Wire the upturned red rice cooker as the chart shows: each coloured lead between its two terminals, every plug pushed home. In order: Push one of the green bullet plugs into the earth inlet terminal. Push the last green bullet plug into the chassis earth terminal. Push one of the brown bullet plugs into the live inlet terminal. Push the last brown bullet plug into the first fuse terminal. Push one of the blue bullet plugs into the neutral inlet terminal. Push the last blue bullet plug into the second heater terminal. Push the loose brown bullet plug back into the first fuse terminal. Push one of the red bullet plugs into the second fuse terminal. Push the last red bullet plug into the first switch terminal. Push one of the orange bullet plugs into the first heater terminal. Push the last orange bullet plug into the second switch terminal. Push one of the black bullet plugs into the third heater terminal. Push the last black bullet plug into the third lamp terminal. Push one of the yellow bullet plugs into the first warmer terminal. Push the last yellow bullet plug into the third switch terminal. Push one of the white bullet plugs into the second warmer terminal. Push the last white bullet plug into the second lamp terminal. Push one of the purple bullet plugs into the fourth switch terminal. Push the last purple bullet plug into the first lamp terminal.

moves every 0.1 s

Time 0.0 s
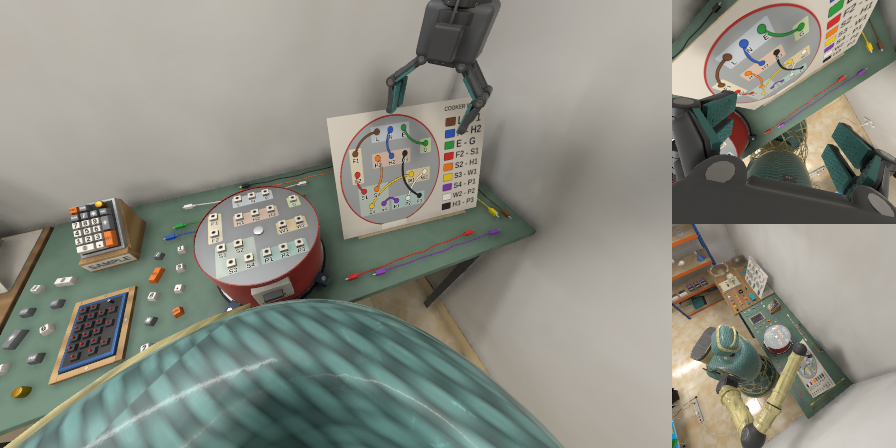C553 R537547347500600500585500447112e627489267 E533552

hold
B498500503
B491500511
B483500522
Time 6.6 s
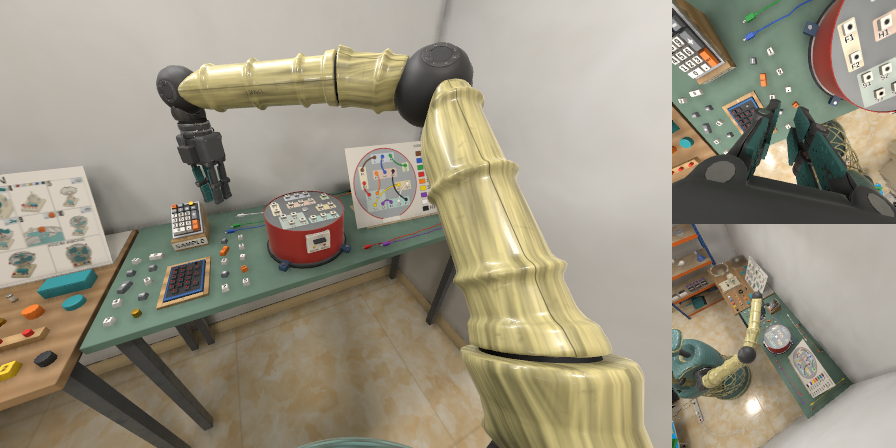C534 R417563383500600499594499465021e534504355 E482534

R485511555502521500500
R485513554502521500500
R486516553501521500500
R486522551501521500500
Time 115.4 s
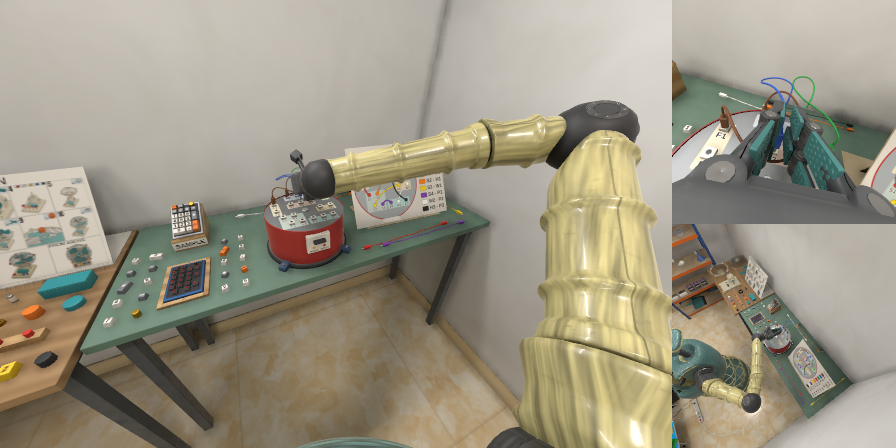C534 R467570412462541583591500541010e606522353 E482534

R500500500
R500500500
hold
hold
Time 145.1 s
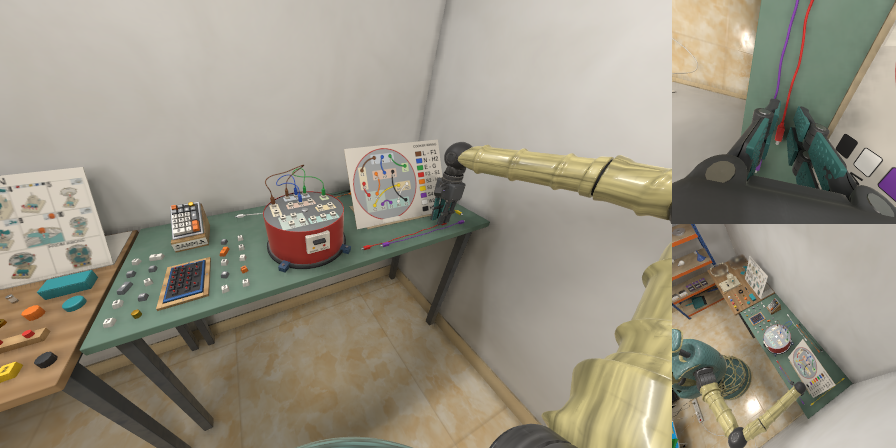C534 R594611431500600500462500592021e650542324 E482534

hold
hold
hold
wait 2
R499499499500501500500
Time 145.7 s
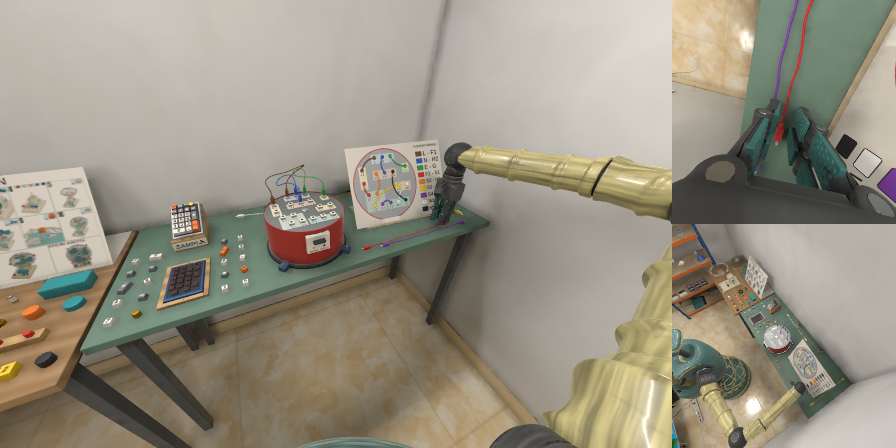C534 R594611431500600500462500592021e650543324 E482534

hold
hold
hold
R500501500500499500500
R500503500500498500500
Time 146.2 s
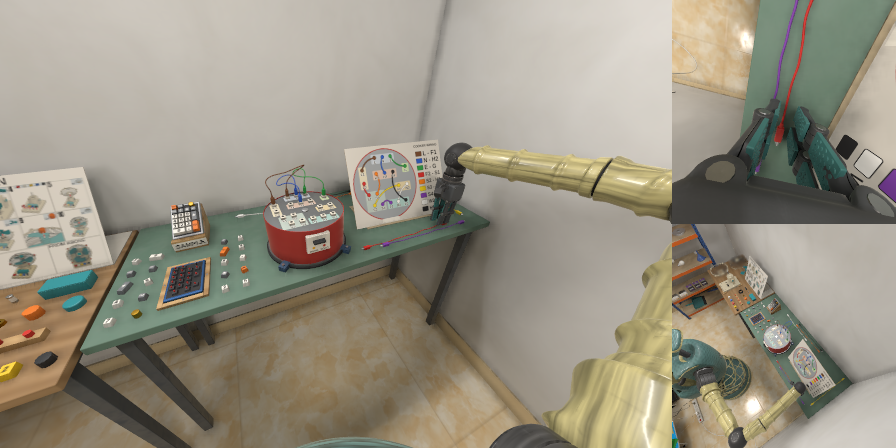C534 R594611431499600500461500592021e650543324 E482534

R500505500500497499500
R500505500500497499500
R499505500500498500500
R500505499500498500500
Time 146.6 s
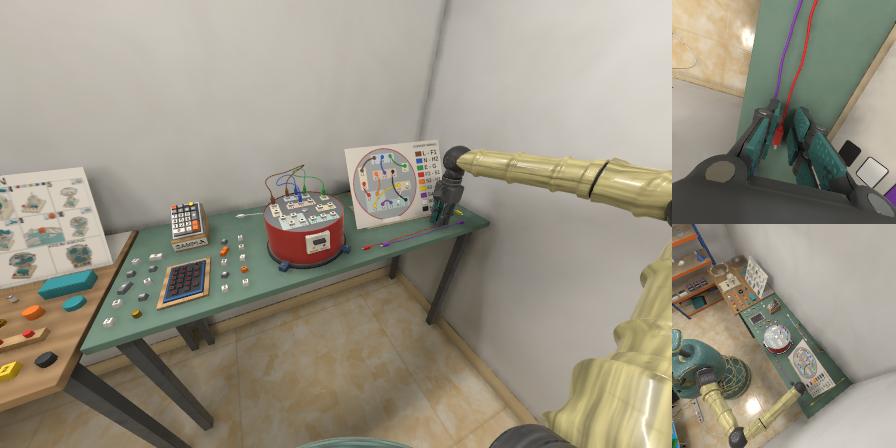C534 R595614431500600500458500591021e650543325 E482534

R500505499
R499505499
R499504500
R500503500
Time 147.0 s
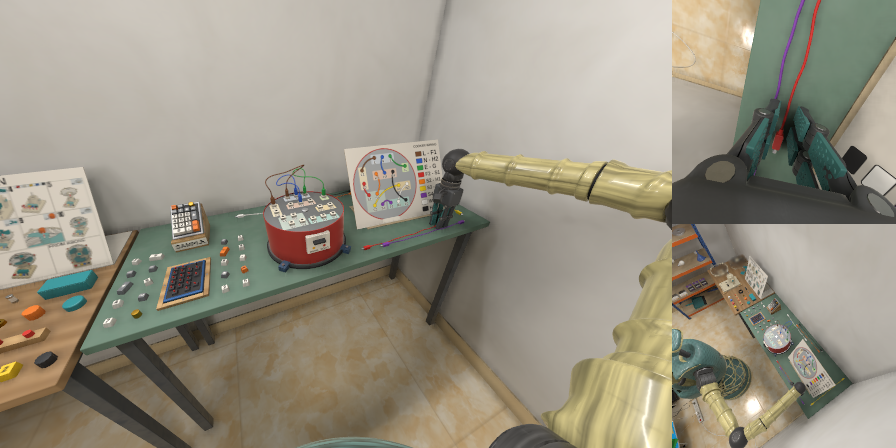C534 R595616431500600500457500590021e650543325 E482534

R500502500
R500499500
hold
hold
R499499499
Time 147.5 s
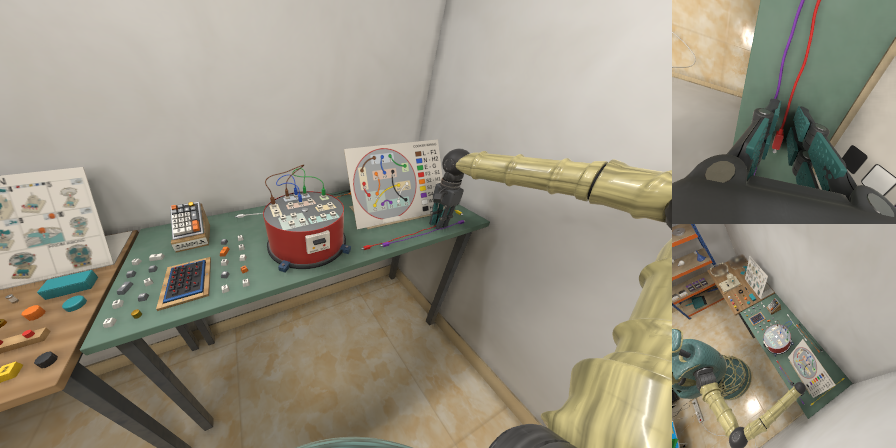C534 R595616431500600500457500590021e650543325 E482534

hold
hold
R499499500500500500488
hold
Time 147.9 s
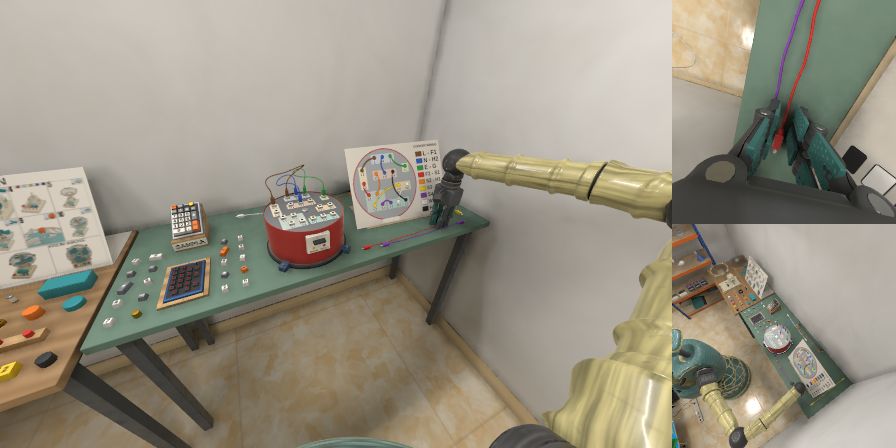C534 R595616431500600500457500590013e650543325 E482534

hold
hold
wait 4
R499483499
R498466499
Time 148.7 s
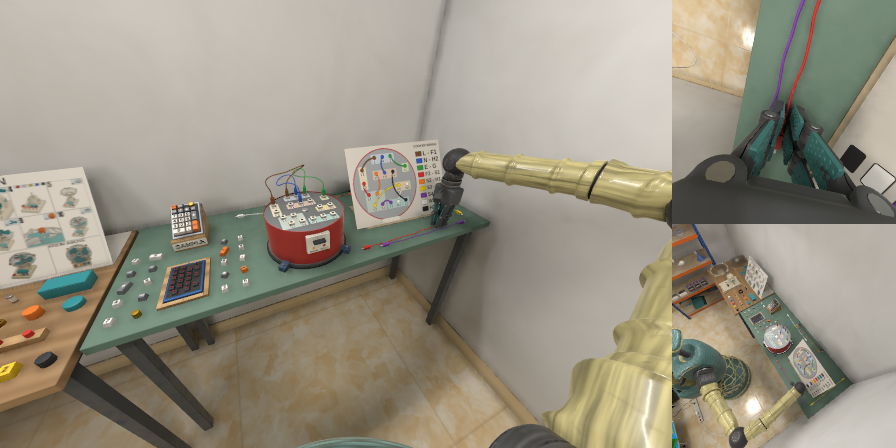C534 R595614431500600500457500590010e650543324 E482534

R494449498499502502500
R490441497498504504500e496485497
R487437495498504505500e495484498
R486438494498504505500e494482498
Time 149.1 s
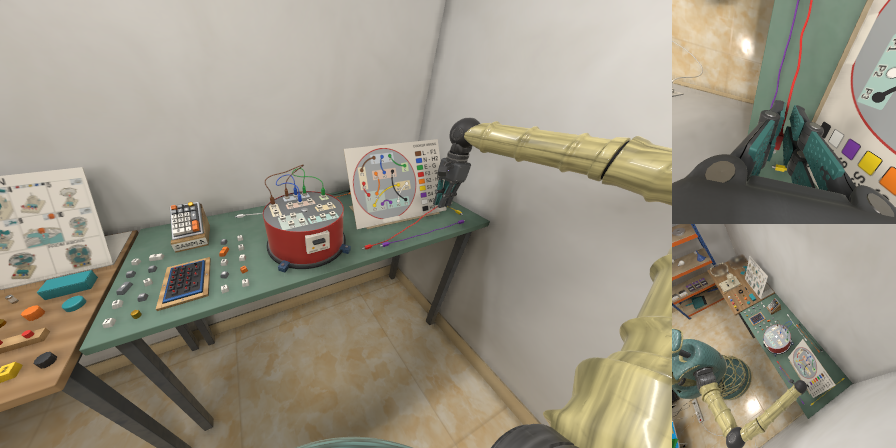C534 R591590429495600498461500592010e648536323 E482534

R485437494498505505500e491479500
R486438495498505505500e489478500
R487440495498504505500e488478501
R487438495498504505500e487477501
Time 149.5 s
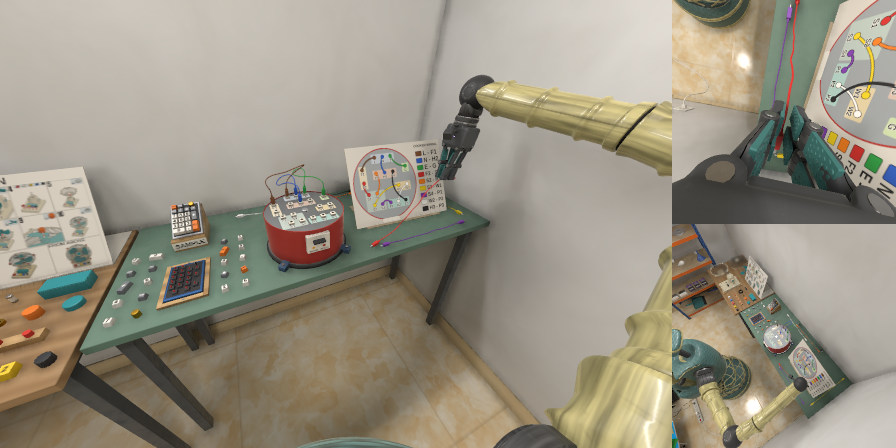C534 R586563427487599496467499595010e644527322 E482534

R487438495498505504500e486476501
R488437495498505505500e484476501
R490437496498504505500e482475502
R491438497498504505500e481476502
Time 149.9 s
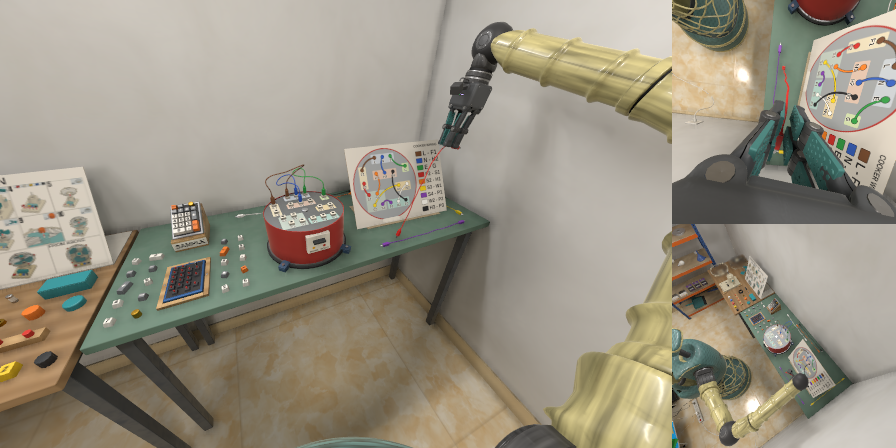C534 R581536425479598495474500597010e638516323 E482534

R491437497499504505500e480475502
R491437497499504505500e477475503
R492436497499505505500e475475504
R492438498499505505500e473475505
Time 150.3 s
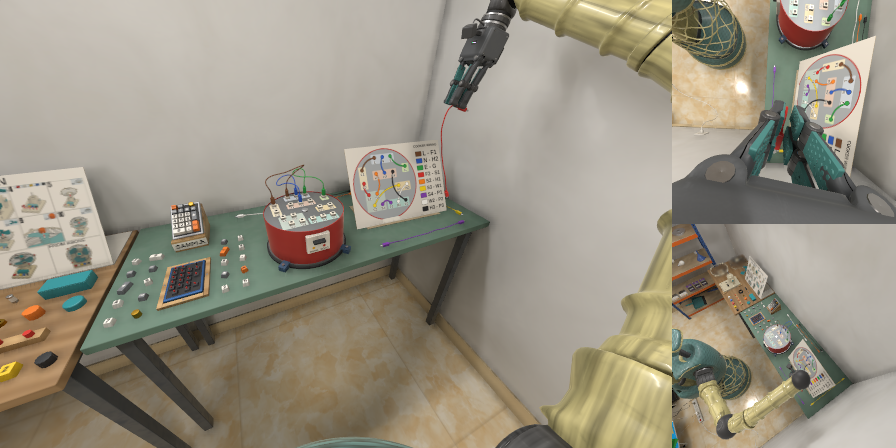C534 R578509424471596494480500598010e628506324 E482534

R490438498499505505500e469475506
R487440498499504505500
R483447500500504504500e461472505
R480455501500504503500e455466498
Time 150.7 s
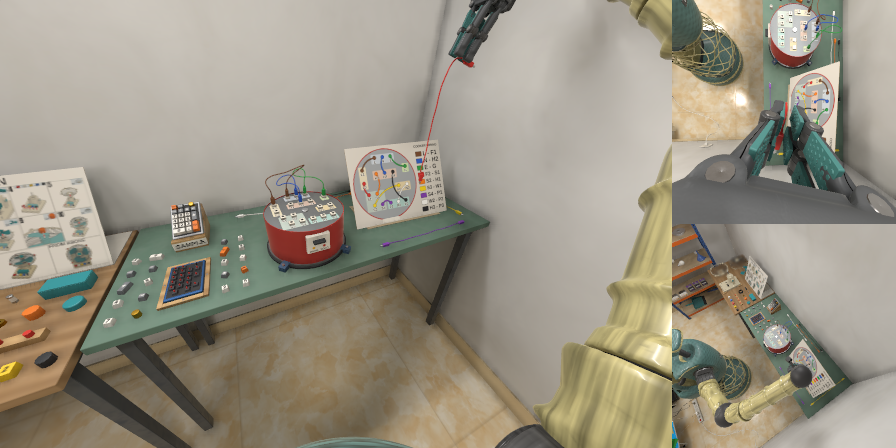C534 R573484423464593495487500599010e613494326 E482534

R475458501501504503500e451462493
R465457502506504503500e457468492
R455460503509504503500e467478494
R449468505508504504500
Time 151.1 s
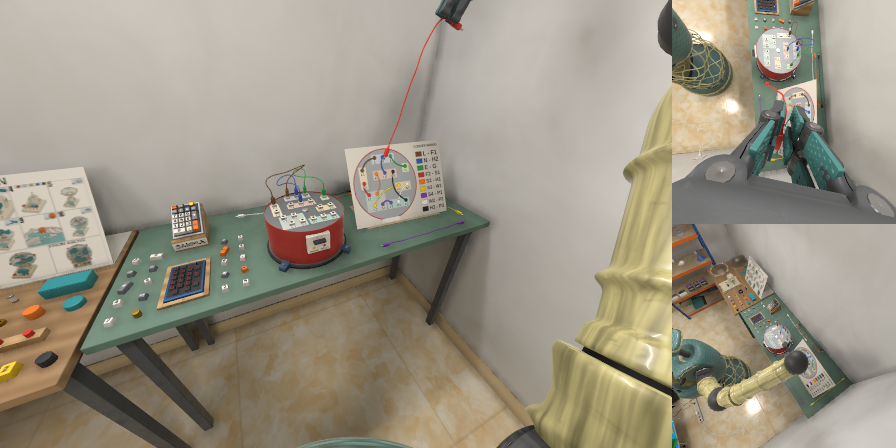C534 R558466424459591503492493599010e595481324 E482534

R445477508506504506500
R441486510504504507500
R440491510502504507500
R439496510501504507500
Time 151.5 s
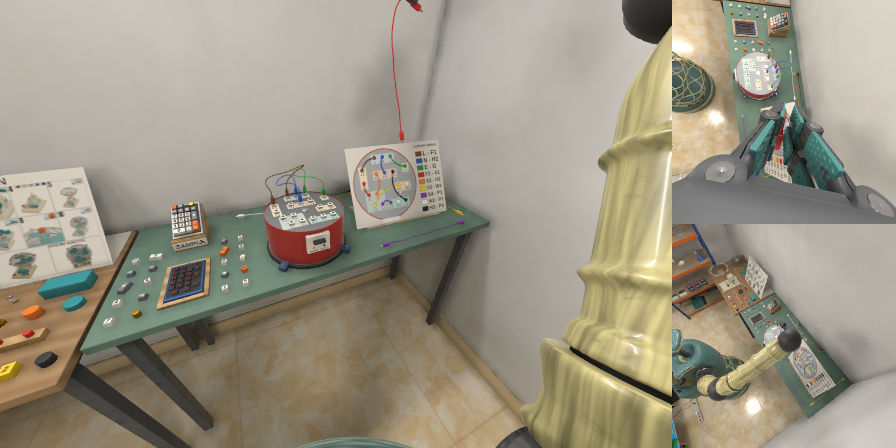C534 R537458426453587510498487599010e583478325 E482534

R438500511501504507500
R439500511501504508500
R440500511501503508500
R439501511501503508500
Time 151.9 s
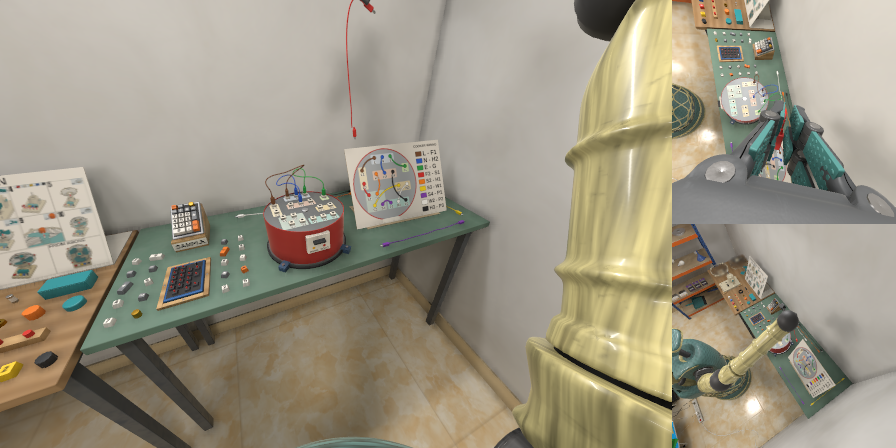C534 R507457431444581514505487599010e573477328 E482534

R438501510502504508500
R439500510503504508500
R440501510503504508500
R439505511502504508500
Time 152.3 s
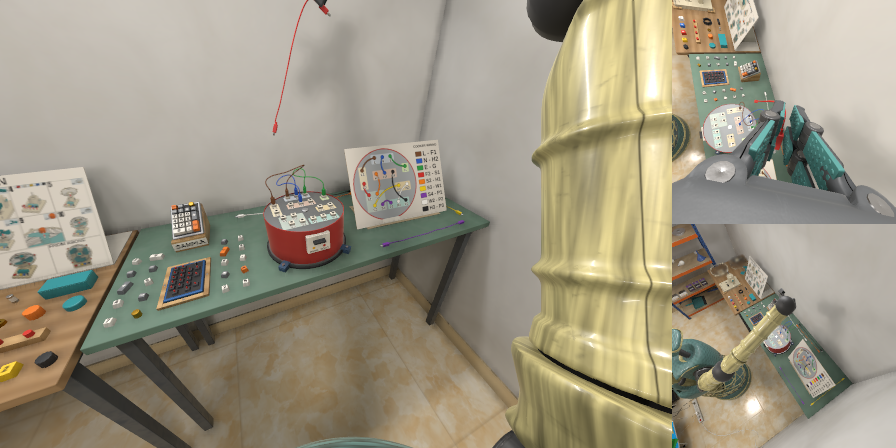C534 R481457435436574519512485598010e562477330 E482534

R440511511500503508500
R442518510498504507500e480508512
R446528511495504506500
R453538510491504504500
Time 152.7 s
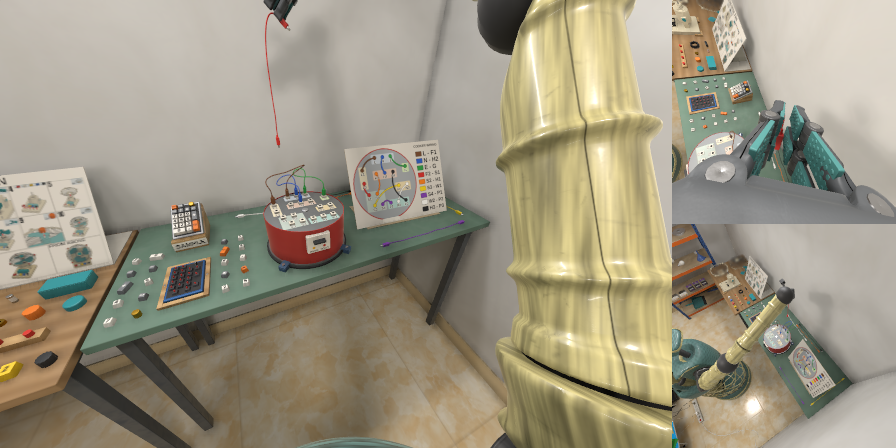C534 R456465438431569520519490598010e551480335 E482534

R462547509491505503500
R471554507495505504500
R482558503499504505500
R492560501501504505500
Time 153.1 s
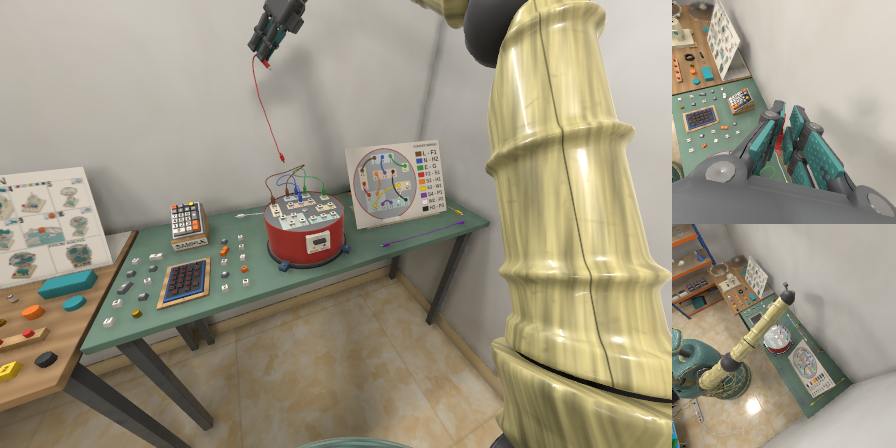C534 R443484441429568518525499597010e553483338 E482534

R497562500501505505500
R500564499502505505500
R502564499502504505500
R503562498502504505500
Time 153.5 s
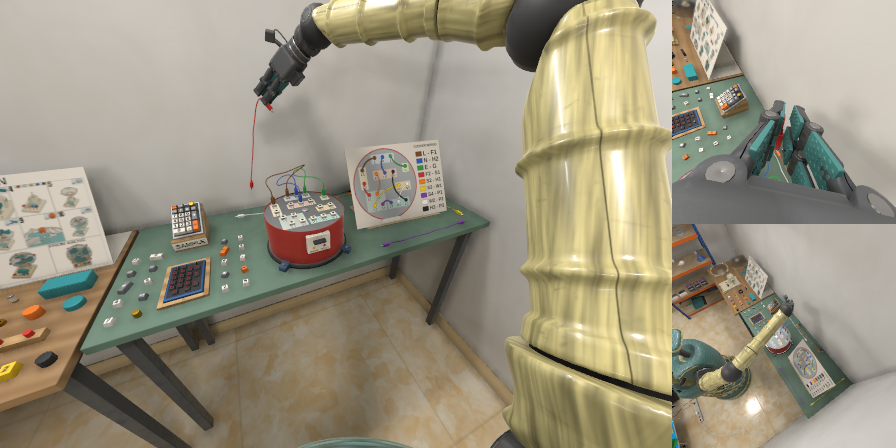C534 R442514442425561526532500595010e566485338 E482534

R502563498502504505500
R502563496502504505500
R503560490502504505500
R504553475502504505500
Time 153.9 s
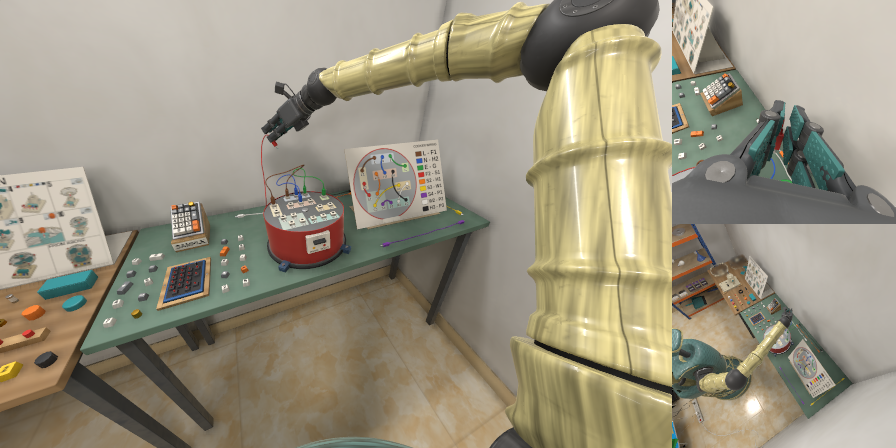C534 R443541440422554532538500592010e576490342 E482534

R507541460502505505500
R509528447502505504500
R509520440502504504500
R509517439502504504500
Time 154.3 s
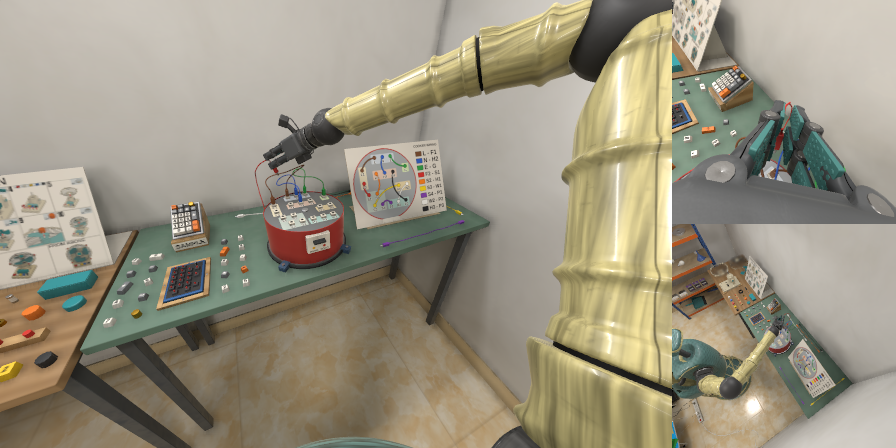C534 R447555419421547540545500589010e586486334 E482534

R508519445502504504500
R506524454502503503500
R504527467501502502500
R503526482500501501500
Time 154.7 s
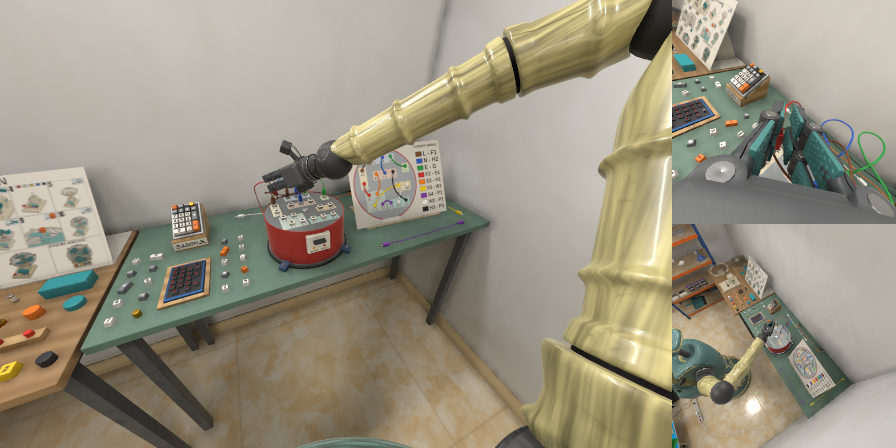C534 R450564399421541545550499587010e590482327 E482534

R501519493
R499510498
R499503500500500500500
hold
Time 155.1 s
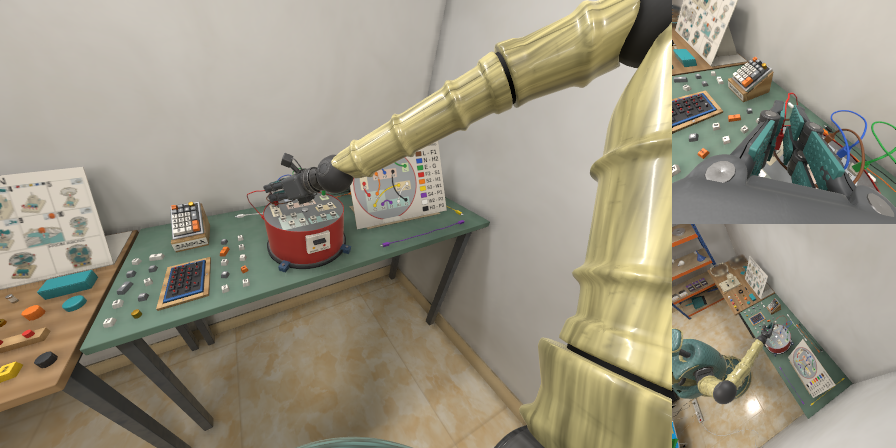C534 R450570398421541546550500587010e589483329 E482534

hold
hold
hold
hold
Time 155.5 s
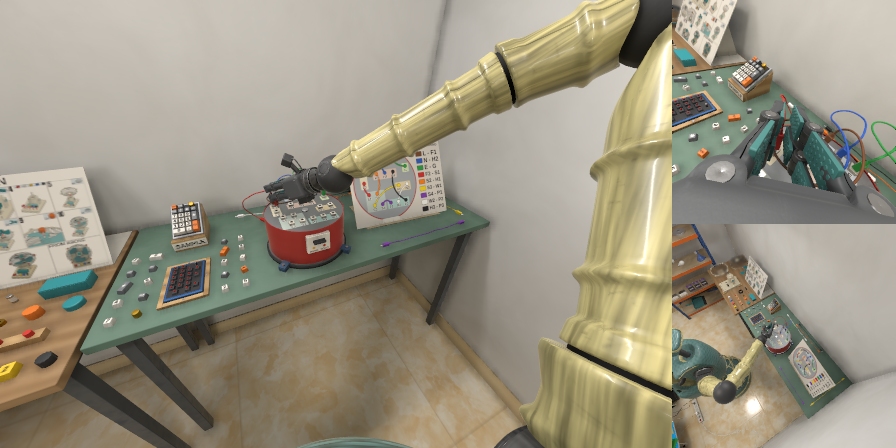C534 R450570398421541546550500587010e589483329 E482534

hold
hold
hold
hold
